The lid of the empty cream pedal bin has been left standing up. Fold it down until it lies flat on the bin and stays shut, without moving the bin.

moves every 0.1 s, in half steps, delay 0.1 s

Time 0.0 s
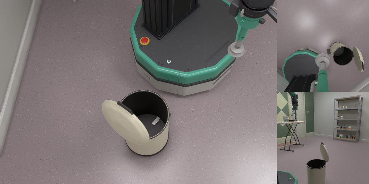C565 R554679360500600501428500431040e549561422

hold
R486504496
R469510492498500501500
R444518485495500503500
R420526481495500503500
R407534478495500503500
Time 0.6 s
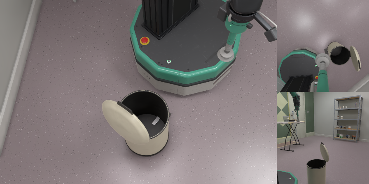C565 R542683357498600498428498431040e544563419

R403536475493500504500
R403538475493500504500
R403540477493500504500
R403542477492500506500
R405544475492500506500
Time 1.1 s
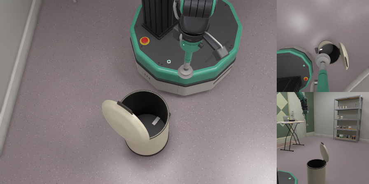C565 R515694350495600493428492431040e532572412

R407546476492500506500
R409548478492500506500
R409550476493500504500
R409552476493500504500
R411556477492500506500
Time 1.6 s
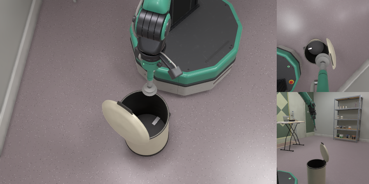C565 R490708343492599487429485432040e518587407

R414560480492500506500
R418560481492500506500
R423562480493500504500
R436554483493500504500
R455542490493502504500
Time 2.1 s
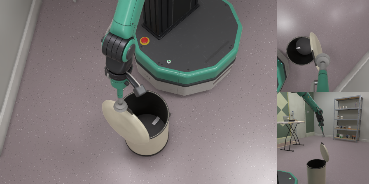C565 R468725338489598481429479432040e507608404

R475524493
hold
hold
hold
hold
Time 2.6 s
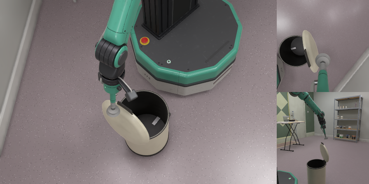C565 R465728337488597479429477434040e505612404

hold
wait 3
R497514495
R492534492
R490554491
R492562492
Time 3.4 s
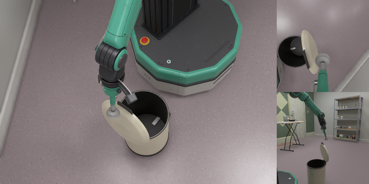C565 R464734335488597480429477433040e505620403

R504560507500500500500
R515546521502500499500
R525526531505500497500
R533518540510498494500
R537516547512498493500
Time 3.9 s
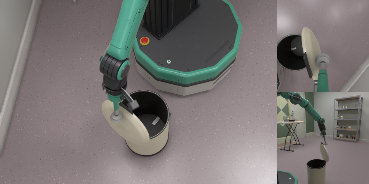C565 R467746340490598483429481433040e505627404

R544522555515500491500
R545528559517500490500
R545534557517500490500
R538532545512500493500
R525524531510500494500
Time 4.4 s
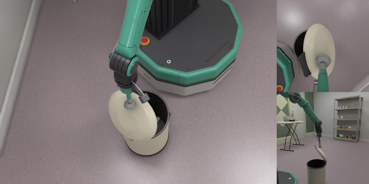C565 R478754355498600497428497431040e507627403

R512512516
hold
hold
hold
hold
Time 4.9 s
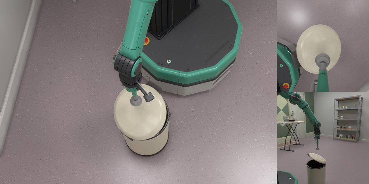C565 R480756357500600500428500431040e507628403

R499494502
R503480505
R507462506
R510440511
R509424513
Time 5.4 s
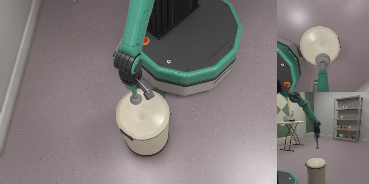C565 R481751358500600500428500431040e507619404

R508432510
R508452510
R504476507
R501492502
hold
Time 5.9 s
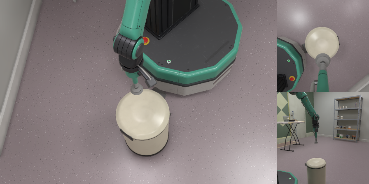C565 R483738361500600500428500431040e508607405

hold
hold
hold
hold
hold
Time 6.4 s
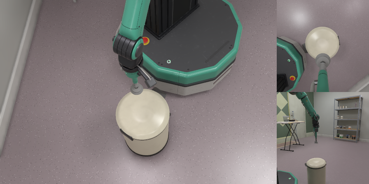C565 R483738361500600500428500431040e508608405

hold
hold
hold
hold
hold
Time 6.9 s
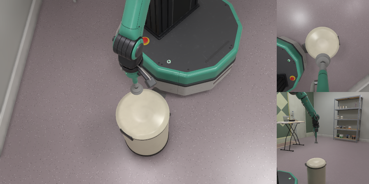C565 R483738361500600500428500431040e508608405

done
